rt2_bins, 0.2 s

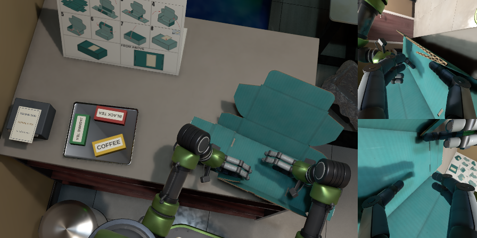R 480 -67 45, 13 79 -60, 8 60 80, 58, tips 0 -37 145, 12 38 147, -12 38 147. L 410 19 54, -7 -90 -43, -4 43 -90, 48, tips 0 33 145, 12 -32 146, -12 -32 146. Base. Camera 134 137 1365, 28 9 -96, 33 -94 0

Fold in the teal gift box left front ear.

0 128 128 128 128 128 128 69 128 128 128 128 128 128 128 128 128 133 131 130 126 127 130 157 128 128 128 128 128 128 128 128 128 128 128 128
